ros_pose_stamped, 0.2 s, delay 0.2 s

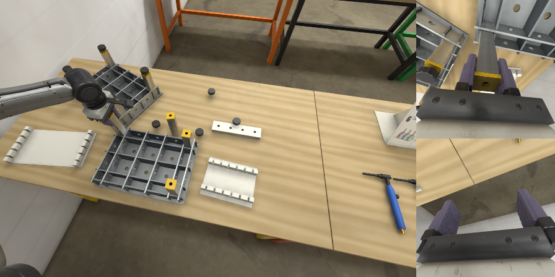R 480 -450 310, 0 0 -100, 0 -100 0, 94. L 445 514 168, 5 8 -100, -98 -20 -7, 32. Base. Head 23 60. Camera 221 26 709, 46 19 -87, 39 -92 0
right_pose: {position: {x: 0.4802, y: -0.4499, z: 0.3099}, orientation: {x: 1.000, y: 0.001, z: 0.000, w: 0.001}}
right_gripper: {position: 0.0940}
left_pose: {position: {x: 0.4450, y: 0.5145, z: 0.1683}, orientation: {x: -0.774, y: 0.631, z: 0.005, w: 0.048}}
left_gripper: {position: 0.0317}
base: {forward: 0.0000, left: 0.0000, turn_left: 0.000}
head: {pan: 0.401, tilt: 1.051}

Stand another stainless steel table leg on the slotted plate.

right_pose: {position: {x: 0.4802, y: -0.4498, z: 0.3102}, orientation: {x: 1.000, y: 0.001, z: 0.000, w: 0.000}}
left_pose: {position: {x: 0.4429, y: 0.5106, z: 0.1671}, orientation: {x: -0.774, y: 0.631, z: 0.005, w: 0.049}}
left_gripper: {position: 0.0000}
base: {forward: 0.0000, left: -0.0002, turn_left: 0.000}
